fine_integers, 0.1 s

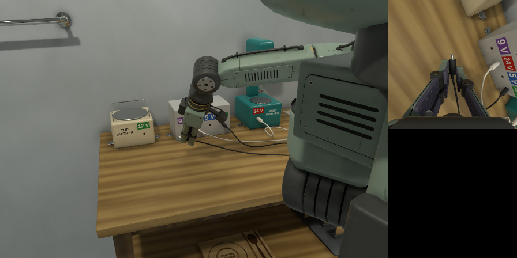R 750 -84 77, 50 -5 -87, 61 -69 39, 12. Base. Camera 32 341 458, 78 -48 -39, -54 -84 -3
74962,-8368,7731,25935,10908,6575,1183,0,0,0

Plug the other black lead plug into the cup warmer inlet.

76186,-6821,8231,26293,8997,7958,0,-3,1,-1
